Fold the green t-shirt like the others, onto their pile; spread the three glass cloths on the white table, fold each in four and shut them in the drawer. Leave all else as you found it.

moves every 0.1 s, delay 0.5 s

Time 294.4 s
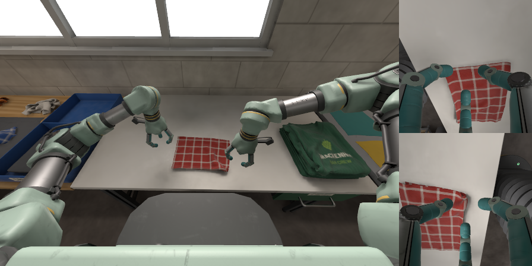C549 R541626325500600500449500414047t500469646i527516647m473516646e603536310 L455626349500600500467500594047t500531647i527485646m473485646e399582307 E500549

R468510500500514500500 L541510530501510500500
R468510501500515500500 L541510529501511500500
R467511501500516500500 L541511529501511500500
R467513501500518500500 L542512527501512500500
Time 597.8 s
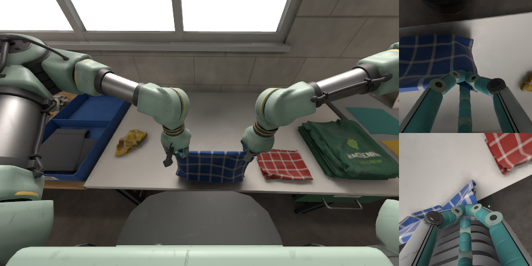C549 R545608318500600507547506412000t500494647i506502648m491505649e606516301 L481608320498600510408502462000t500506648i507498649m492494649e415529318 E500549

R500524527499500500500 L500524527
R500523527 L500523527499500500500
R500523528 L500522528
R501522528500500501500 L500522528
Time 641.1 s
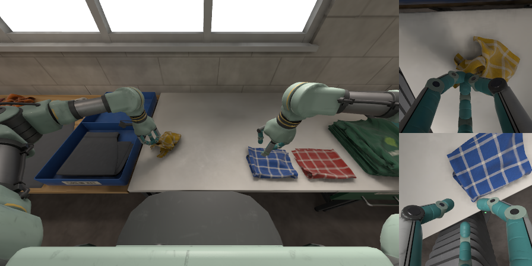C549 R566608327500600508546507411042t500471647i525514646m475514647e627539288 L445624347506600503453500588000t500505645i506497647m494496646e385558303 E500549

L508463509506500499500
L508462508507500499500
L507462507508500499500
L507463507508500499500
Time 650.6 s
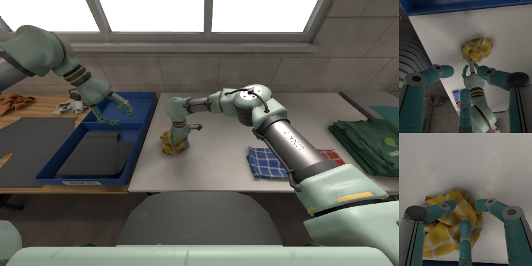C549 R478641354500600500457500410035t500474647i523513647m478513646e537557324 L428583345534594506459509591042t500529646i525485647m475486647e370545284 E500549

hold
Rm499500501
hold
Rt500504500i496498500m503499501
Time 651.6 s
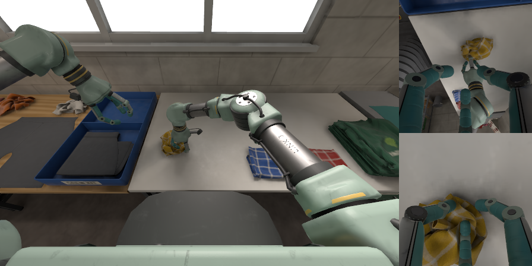C549 R478647354500600500455500411032t500476647i521512647m479512647e536561324 L428583345534594506459509591042t500529646i525485647m475486647e370544284 E500549

Rt500505500i495497500m505497500
Rt500505500i495497500m505497500
Rt500505500i495497500m506497500
Rt500506499i494497499m506497499
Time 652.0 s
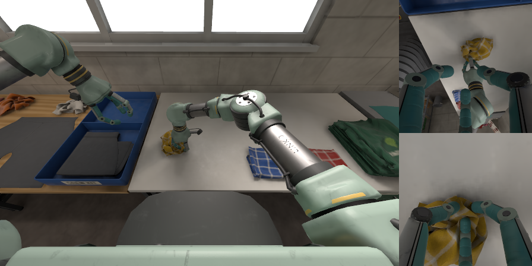C549 R478647354500600500455500411021t500482647i516509647m484509647e536561323 L428583345534594506459509591042t500529646i525485647m475486647e370544284 E500549

Rt500506499i494496499m506496499
Rt500506500i494496499m507496499
Rt500506499i497498498m508496498
Rt500508496i489494494m512494494
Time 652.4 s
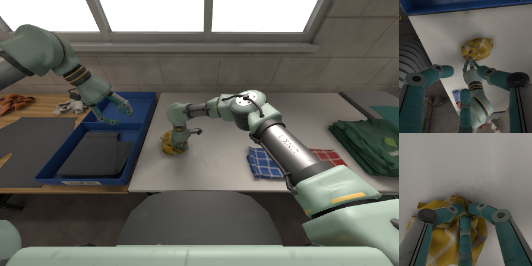C549 R478647354500600500455500411009t500488647i511506647m489506647e536561323 L428583345534594506459509591042t500529646i525485647m475486647e370544284 E500549

Rt500519489i475486483m525486483
Rt500527482i465480471m534480470
Rt500529480i463479468m536479467
hold
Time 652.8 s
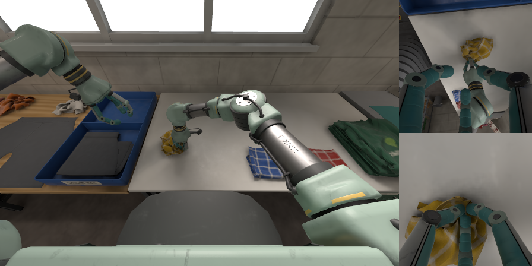C549 R478647354500600500455500411004t500491648i509505649m491505649e536561323 L428583345534594506459509591042t500529646i525485647m475486647e370544284 E500549

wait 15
R502494499
R503489498
R505481499
R505475498
R506470499
R507469499
R507468499
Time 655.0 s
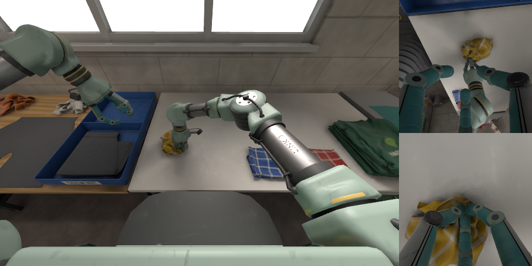C549 R478647354500600500455500411001t500492648i507504648m492504649e536561324 L428583345534594506459509591042t500529646i525485647m475486647e370544284 E500549

R507469498
R506473499
R505479499
R503486499
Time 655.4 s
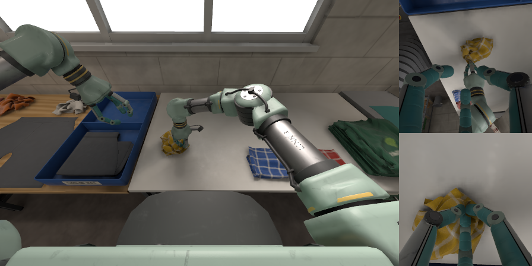C549 R479640354500600500455500411001t500492648i507504648m492504649e539556324 L428583345534594506459509591042t500529646i525485647m475486647e370544284 E500549

hold
hold
hold
hold
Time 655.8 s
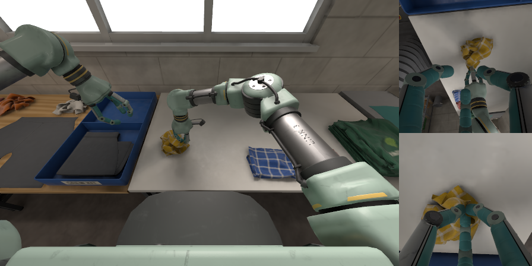C549 R481631354500600500455500411001t500492648i507504648m492504649e542549325 L428583345534594506459509591042t500529646i525485647m475486647e370544284 E500549

hold
hold
hold
R502493499501500501500
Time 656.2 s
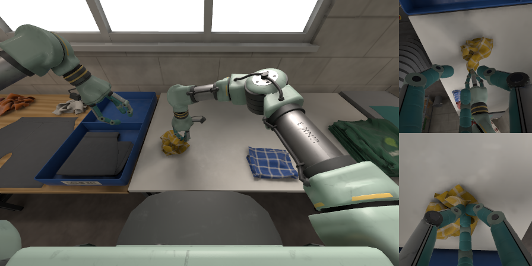C549 R482628354500600500455500411001t500492648i507504648m492504649e543547325 L428583345534594506459509591042t500529646i525485647m475486647e370544284 E500549

R502486500502500501500e502490499
R504476502503500502500e506482499
R505468502504500502500
R507463503504500503500
R507461503504500502500
R508461503504500502500
R507460503504500502500
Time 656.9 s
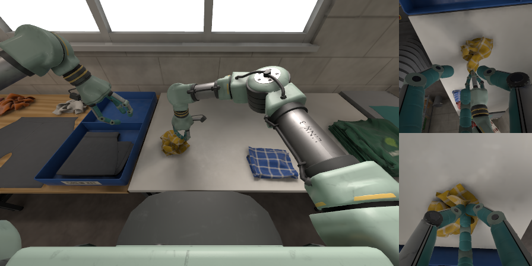C549 R482625354500600501455501411001t500492648i507504648m492504649e543546325 L428583345534594506459509591042t500529646i525485647m475486647e370544284 E500549

R508461502504500502500
R508461503504500502500
R509461503506500502500
R510461503507500503500
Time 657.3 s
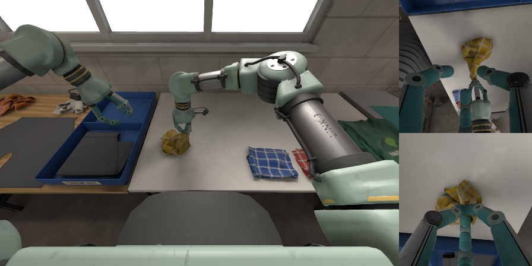C549 R484614356497600506455504411001t500492648i507504648m492504649e547538324 L428583345534594506459509591042t500529646i525485647m475486647e370544284 E500549

R510461502508500503500
R510461502507500503500e514475491
R511461502507500502500e512476491
R512462502507500502500
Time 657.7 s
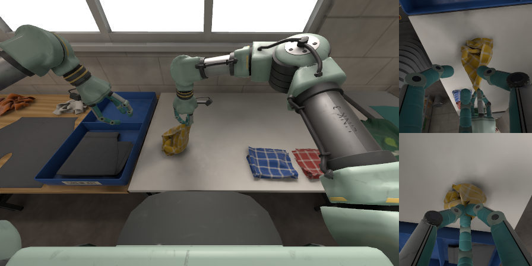C549 R485602357495599510455507411001t500492648i507504648m492504649e551530323 L428583345534594506459509591042t500529646i525485647m475486647e370544284 E500549

R512462502507500502500
R512462502507500502500
R512462502506501502500i465480468
R512462502506500502500
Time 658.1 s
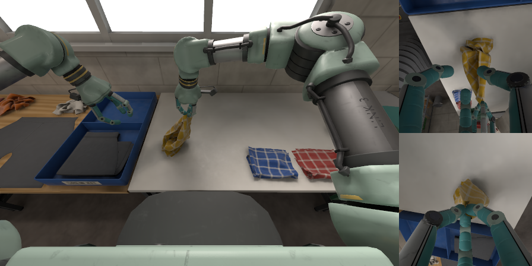C549 R489588359492598519454514412001t500492648i507504648m492504649e558519320 L428583345534594506459509591042t500529646i525485647m475486647e370544284 E500549

R512462502507500502500
R513462502507500502500
R513462502507500502500
R513462502507500502500
